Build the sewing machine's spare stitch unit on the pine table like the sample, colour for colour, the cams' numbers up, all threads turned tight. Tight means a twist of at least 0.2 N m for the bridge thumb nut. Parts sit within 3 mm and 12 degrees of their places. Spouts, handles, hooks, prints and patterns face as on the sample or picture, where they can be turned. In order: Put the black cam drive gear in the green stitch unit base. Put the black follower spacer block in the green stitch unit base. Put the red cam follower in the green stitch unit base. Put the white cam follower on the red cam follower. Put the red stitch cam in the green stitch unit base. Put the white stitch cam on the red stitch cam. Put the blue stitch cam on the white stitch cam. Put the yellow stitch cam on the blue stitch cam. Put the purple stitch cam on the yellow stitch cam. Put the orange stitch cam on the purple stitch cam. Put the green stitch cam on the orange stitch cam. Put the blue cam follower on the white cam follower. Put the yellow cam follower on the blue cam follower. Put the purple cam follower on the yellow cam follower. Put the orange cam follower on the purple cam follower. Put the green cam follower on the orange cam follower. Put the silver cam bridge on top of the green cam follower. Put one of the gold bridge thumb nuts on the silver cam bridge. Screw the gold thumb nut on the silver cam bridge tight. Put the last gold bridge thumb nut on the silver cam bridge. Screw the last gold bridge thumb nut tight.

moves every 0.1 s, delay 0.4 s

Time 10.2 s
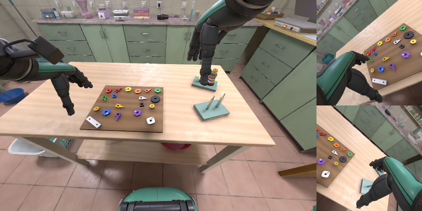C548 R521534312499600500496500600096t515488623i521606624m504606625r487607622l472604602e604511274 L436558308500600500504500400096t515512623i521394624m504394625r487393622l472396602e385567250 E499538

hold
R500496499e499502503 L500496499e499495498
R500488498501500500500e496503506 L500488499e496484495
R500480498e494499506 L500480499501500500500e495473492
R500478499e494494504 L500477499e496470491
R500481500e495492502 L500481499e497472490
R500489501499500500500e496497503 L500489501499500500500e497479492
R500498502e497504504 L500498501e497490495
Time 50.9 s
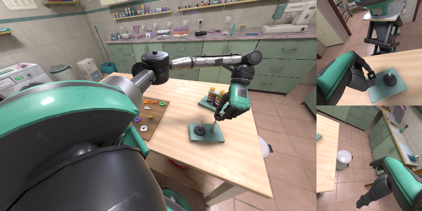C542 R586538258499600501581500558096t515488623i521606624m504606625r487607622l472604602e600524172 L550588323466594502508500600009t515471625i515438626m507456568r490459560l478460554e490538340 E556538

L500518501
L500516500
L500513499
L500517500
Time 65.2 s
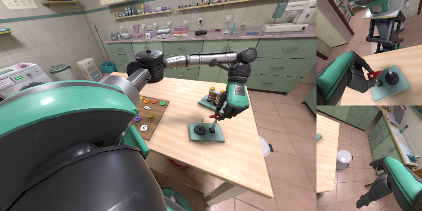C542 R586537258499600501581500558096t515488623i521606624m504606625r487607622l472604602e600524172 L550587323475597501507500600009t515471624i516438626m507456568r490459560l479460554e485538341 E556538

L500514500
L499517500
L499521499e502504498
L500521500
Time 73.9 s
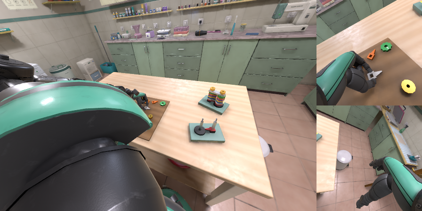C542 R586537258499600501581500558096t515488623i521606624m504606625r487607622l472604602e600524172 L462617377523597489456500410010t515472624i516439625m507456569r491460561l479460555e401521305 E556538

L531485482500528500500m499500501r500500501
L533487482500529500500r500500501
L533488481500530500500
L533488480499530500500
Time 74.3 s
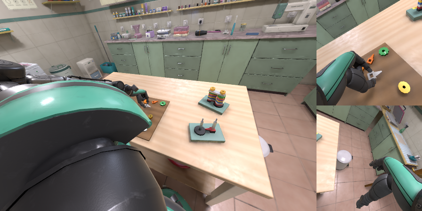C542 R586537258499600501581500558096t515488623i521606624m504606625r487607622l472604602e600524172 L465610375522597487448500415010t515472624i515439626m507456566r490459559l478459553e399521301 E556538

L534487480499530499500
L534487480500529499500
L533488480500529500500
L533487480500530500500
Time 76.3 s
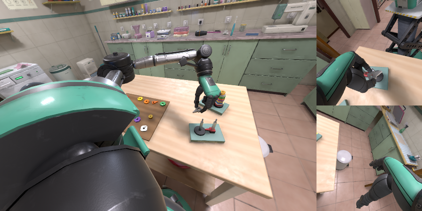C542 R586538258499600501581500558096t515488623i521606624m504606625r487607622l472604602e600524172 L535585332476597490462500592010t515472624i515438626m506456567r490459560l478459555e460537344 E556538

L509507493500509499500i501505499
Lt501496499m500501501
L499500500500500500500i500504499
hold
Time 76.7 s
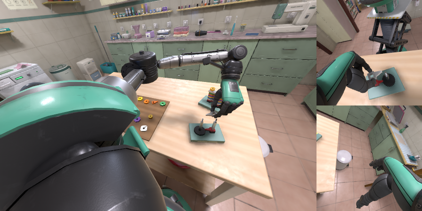C542 R586537258499600501581500558096t515488623i521606624m504606625r487607622l472604602e600524172 L547586324474597500499500600010t515472624i515438626m506456567r490459560l478459555e481538342 E556538

L500500500
L500503500
L500507501e501499500
L500512501
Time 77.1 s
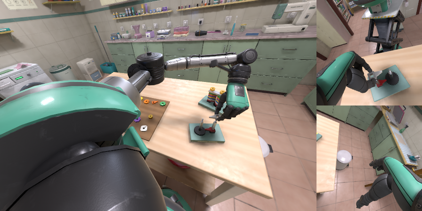C542 R586537258499600501581500558096t515488623i521606624m504606625r487607622l472604602e600524172 L550588323475597502508500600010t516472624i516439626m506456568r490459560l478459555e486539341 E556538

L500516500
L499516500
L500514500
L500518500
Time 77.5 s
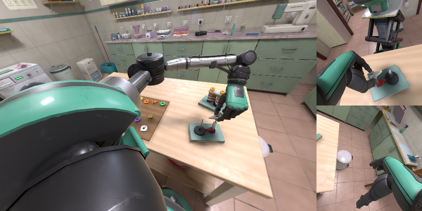C542 R586537258499600501581500558096t515488623i521606624m504606625r487607622l472604602e600524172 L550589323474597502508500600009t516472624i515439625m506457568r490459560l478459555e486539341 E556538

L500523500
L500526500
L500526500e503507498
L500518500
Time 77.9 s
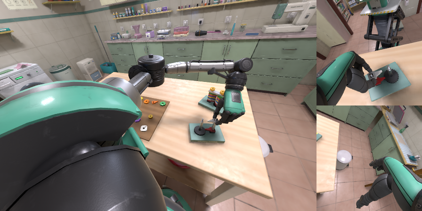C542 R586537258499600501581500558096t515488623i521606624m504606625r487607622l472604602e600524172 L550596323474597502507500600009t516472624i515439625m506457568r490459560l478459555e486542341 E556538

L500508500t500497500i501503499
Lt500499500i500501500
Lt500501500i500499500
Lt500501500
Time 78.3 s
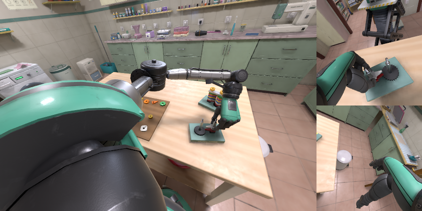C542 R586537258499600501581500558096t515488623i521606624m504606625r487607622l472604602e600524172 L550607323474597502507500600009t516472624i515439625m506457568r490459560l478459555e487546340 E556538

Lt500502500i499498500
Lt500503500i499497500
Lt500504500i500494500m500500501r500500501l500500501
Lt500502500i500494500m500500502r500501503l501501502
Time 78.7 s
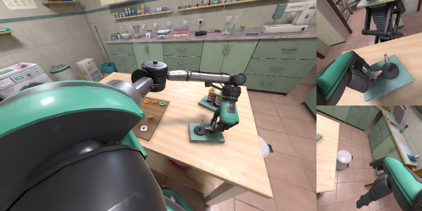C542 R586537258499600501581500558096t515488623i521606624m504606625r487607622l472604602e600524172 L550609323474597502508500600011t516473624i515438626m506457568r490459560l478459555e488546340 E556538

Lm500500502r500502503l501502503
Lm500500502r500501503l501501503
Lm500500502r500500502l500500502
Lm500500502r500500502l500500502
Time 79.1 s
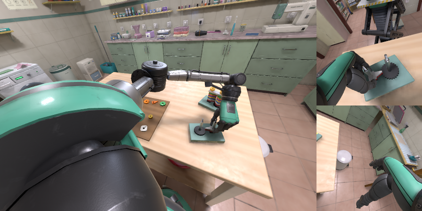C542 R586537258499600501581500558096t515488623i521606624m504606625r487607622l472604602e600524172 L550609323474597502507500600015t516476624i515434626m506457568r490459560l478459555e488546340 E556538

Lm500500502r500500502
Lm500500502
Lm500500502
L500498500
L499489500
L499477500
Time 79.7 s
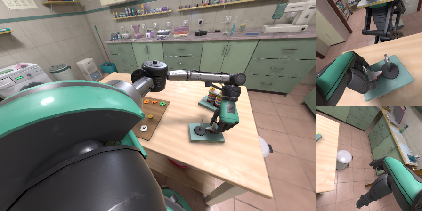C542 R586537258499600501581500558096t515488623i521606624m504606625r487607622l472604602e600524172 L550609323474597502507500600018t516477624i515430626m506457573r490460566l479461559e488546340 E556538

L500465500
L500459500
L500456500e498482502
L500457500e499482501
L500462500e500485501
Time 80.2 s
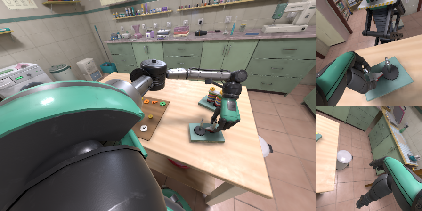C542 R586537258499600501581500558096t515488623i521606624m504606625r487607622l472604602e600524172 L550604323475597502508500600018t516477624i515430626m506457574r490460566l479461559e487545340 E556538

L500471499
L500484500
L500494500
hold
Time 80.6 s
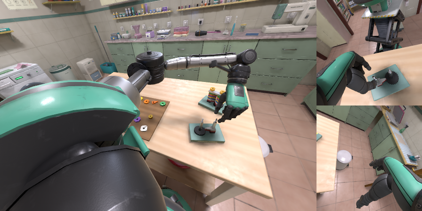C542 R586538258499600501581500558096t515488623i521606624m504606625r487607622l472604602e600524172 L550586323475597502508500600018t516477624i515430626m506457574r490460566l479461559e486538341 E556538

hold
hold
B495502500
B487507500
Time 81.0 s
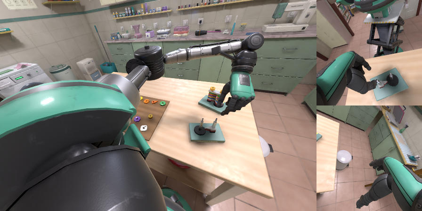C542 R586537258499600501581500558096t515488623i521606624m504606625r487607622l472604602e600524172 L550578323475597502508500600018t516477624i515430626m506457574r490460566l479461559e486534341 E556538

B477512499
B469517499
B461521499
B455524499
B451526499
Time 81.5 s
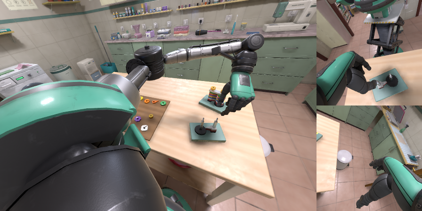C542 R586537258499600501581501558096t515488623i521606624m504606625r487607622l472604602e599524172 L549578323474597502508500600018t516477624i515430626m506457574r490460566l479461559e484534341 E556538

B449528499
L499499500 B447529499
B448528499
B451526499
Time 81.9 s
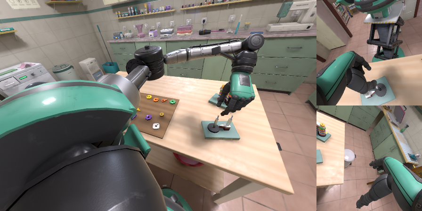C542 R586537258499600501581500558096t515488623i521606624m504606625r487607622l472604602e600524172 L550578323474597502508500600018t516477624i515430626m506457574r490460566l479461559e485535341 E556538

B456524499
B461521499
B469517499
B477512500
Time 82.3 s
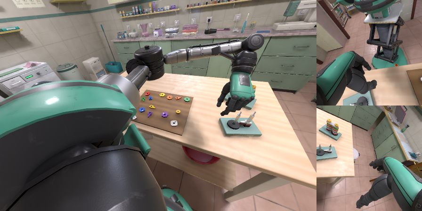C542 R586537258499600501581500558096t515488623i521606624m504606625r487607622l472604602e601524172 L550578323475597502508500600018t516477624i515430626m506457574r490460566l479461559e486535341 E556538

B486507500
hold
hold
hold
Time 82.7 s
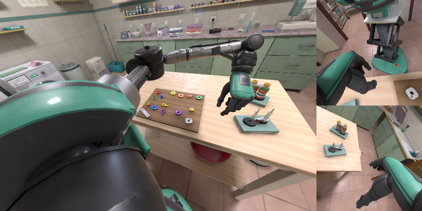C542 R586537258500600501581500558096t515488623i521606624m504606625r487607622l472604602e601524173 L550577323475597502508500600018t516477624i515430626m506457574r490460566l479461559e486535341 E556538

hold
hold
hold
hold
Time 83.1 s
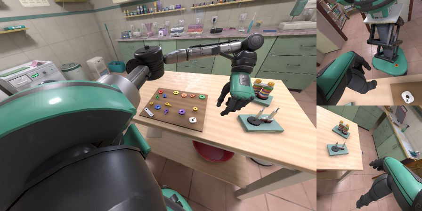C542 R586537258500600501581500558096t515488623i521606624m504606625r487607622l472604602e601524173 L550578323475597502508500600018t516477624i515430626m506457574r490460566l479461559e486535341 E556538

hold
hold
E489498
E463493
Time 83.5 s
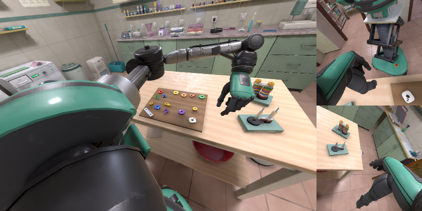C542 R586537258500600501581500558096t515488623i521606624m504606625r487607622l472604602e601524172 L550577323475597502508500600018t516477624i515430626m506457574r490460566l479461559e486535341 E556538

E435489
E420486
E428488
E453492
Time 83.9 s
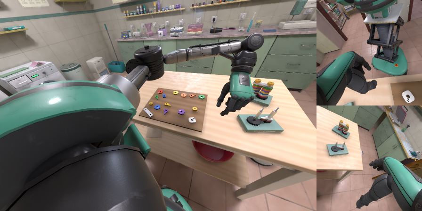C542 R586537258499600501581500559096t515488623i521606624m504606625r487607622l472604602e601524173 L549578323474597502507500600018t516477624i515430626m506457574r490460566l479461559e485535341 E555538

hold
hold
hold
hold
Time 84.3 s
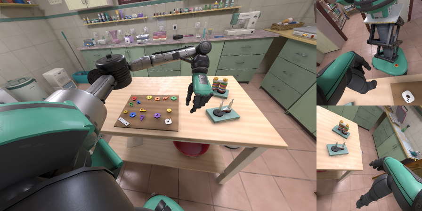C541 R574537281499600500561500579096t515488623i521606624m504606625r487607622l472604602e612525204 L520578333475597494478500598018t516477624i515430626m506457574r490460566l479461559e453535332 E539535

hold
hold
L490503507500493500500t500504500i500496500
L478507515500485500500t500509500i500491500
L467510523500479500500i500491500
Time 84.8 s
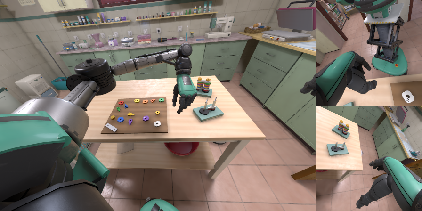C541 R569538287499600500554500584096t515488623i521606624m504606625r487607622l472604602e613525213 L511578335476597492470500596018t516477624i515430626m506457574r490460566l479461559e445535328 E534534

L460513528500474500500
L456514531500471500500t500503500e455502487
L455514531500470500500e458502485
L455514531500470500500e461502483
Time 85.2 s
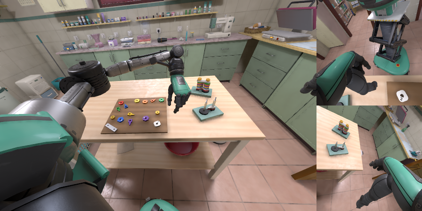C541 R569538287499600500554500584096t515488623i521606624m504606625r487607622l472604602e613525213 L505580339477597489457500590027t515482624i515424626m506457574r490460566l479461559e439536327 E534534

L454514532500470500500e465502482
L454515532501469500500e469502483
L454515531501469500500e473501484
L454515530500470500500
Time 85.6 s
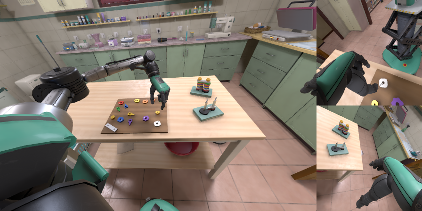C541 R569538287499600500554500584096t515488623i521606624m504606625r487607622l472604602e613525213 L486586351484597480423500564032t515486624i515420626m506457574r490460566l479461559e421538322 E534534

L454514531500470500500
L454514531501470501500
L454514531501470501500
L454515530501470500500
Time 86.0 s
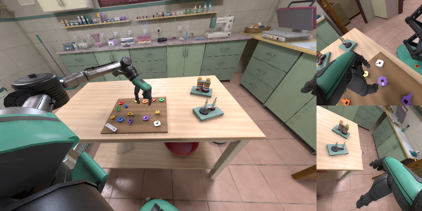C541 R569537287499600500554500584096t515488623i521606624m504606625r487607622l472604602e613525213 L467593364494597475403500523033t515486624i515420626m506457574r490460566l479461559e408538314 E534534

L454515530501470500500
L454515530500470500500
L456514530500470500500
L457514529501470501500
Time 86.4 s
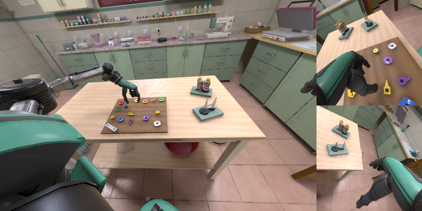C541 R569537287499600500554500584096t515488623i521606624m504606625r487607622l472604602e613525213 L447599377506597474402500478033t515486624i515420626m506457574r490460566l479461559e401539309 E534534

L459514528501472501500
L466511523501477500500
L475509518501482500500
L487505510500490501500
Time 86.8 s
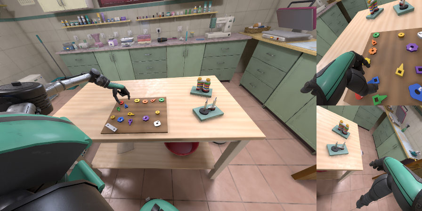C541 R569537287499600500554500584096t515488623i521606624m504606625r487607622l472604602e613525213 L428605390517596479422500438033t515486624i515420626m506457574r490460566l479461559e399540307 E534534

hold
L501499501
hold
hold
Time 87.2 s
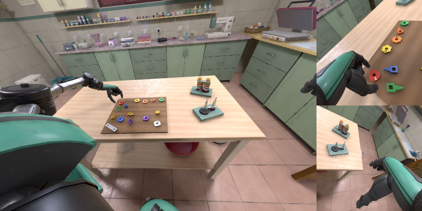C541 R569537287499600500554500584096t515488623i521606624m504606625r487607622l472604602e613525213 L414610399522596486445500416033t515486624i515420626m506457574r490460566l479461559e400542308 E534534

L506507501501502500500
L510513502501504499500
L509515502
L505514501
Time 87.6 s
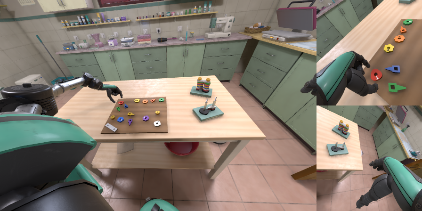C541 R569537287499600500554500584096t515488623i521606624m504606625r487607622l472604602e613525213 L414610399522597486446500416033t515486624i515420626m506457574r490460566l479461559e401543308 E534534

L502511500
L500506500
L499502500
Lt499500500
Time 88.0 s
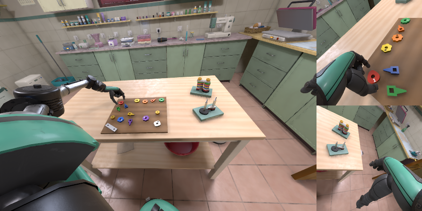C541 R569537287499600500554500584096t515488623i521606624m504606625r487607622l472604602e613525213 L417615400522597486443501418033t515486624i515420626m506457574r490460566l479461559e404545310 E534534

hold
Lt499495500i500505500
hold
Li500505500
Lt499495500i500506500
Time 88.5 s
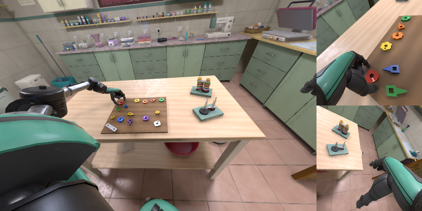C541 R569537287499600500554500584096t515488623i521606624m504606625r487607622l472604602e613525213 L417617400522597486443501418033t516486624i515420626m506457574r490460566l479461559e405547312 E534534

Li500506500
Lt499495500i500506500
Lt499495500i500506500
Lt500498500i500502500
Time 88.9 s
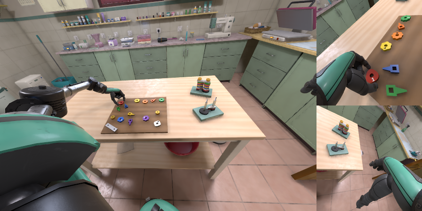C541 R569537287499600500554500584096t515488623i521606624m504606625r487607622l472604602e613525213 L417617400522597486443501418027t516484625i515425626m506457574r490460566l479461559e405547312 E534534

Lt499495499i500505499r500500499
Lt500492499i501507498m500500497r500500497l501500497
hold
Lt500491499i501507499m500500497r500500497
Li500507499m500500497r500500497l500500497
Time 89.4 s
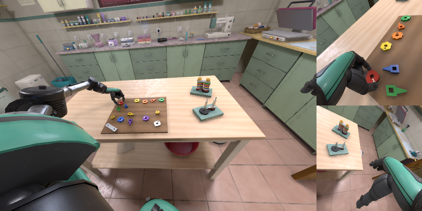C541 R569537287499600500554500584096t515488623i521606624m504606625r487607622l472604602e613525213 L417617400522597486443501418024t516482625i515431626m506457574r490460566l479461559e405547312 E534534

Lm500500497
Lm500500497r500499497l500499498
L503494499500500500500
L506481498m500499498l500499499
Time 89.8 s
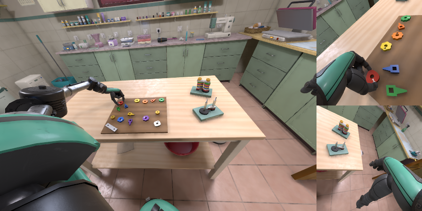C541 R569537287499600500554500584096t515488623i521606624m504606625r487607622l472604602e613525213 L417617400522597486443501418023t516482625i516432626m506457571r490460562l479461557e405547312 E534534

L517475496500497500500t500492499i501506499m500499498r500499499l500499499
L536478490500493500500t500494499i501505499m500499499
L551484485500490500500m500500501r500499501l500500501
L558486484500489499500t500493499
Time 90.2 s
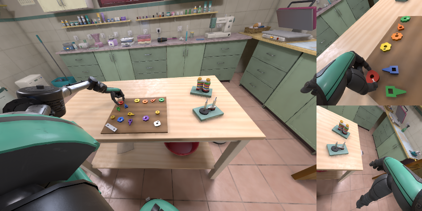C541 R569537287499600500554500584096t515488623i521606624m504606625r487607622l472604602e613525213 L418615400521597485443500418022t515482625i515432626m506457567r490459559l479460554e404546311 E534534

L562487483500489499500
L563487483500489499500i501507498
L562488483500488499500t501492499
L563488483500488500500t501491499i501508498m500500499r500500499l501500499
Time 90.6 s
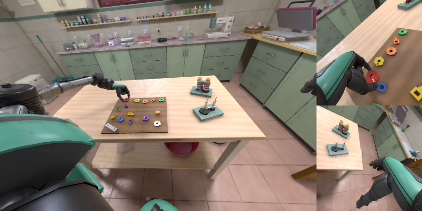C541 R569537287499600500554500584096t515488623i521606624m504606625r487607622l472604602e613525213 L434607396522597488452500412023t515482625i515431626m506456566r490458559l478459554e396540304 E534534

L562488482499488500500
L561487483500488500500e516501518
L561488484500488500500t500492499m500500499r499500499
L562486484500488499500
